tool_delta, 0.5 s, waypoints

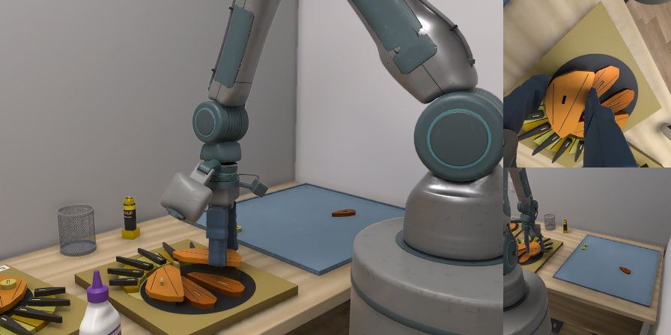R -60 406 970, -2 99 -11, -22 -11 -97, 62. Base. Camera 472, 0 24 97, 100 0 0

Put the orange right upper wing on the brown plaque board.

R500500505501500500492 B500500500
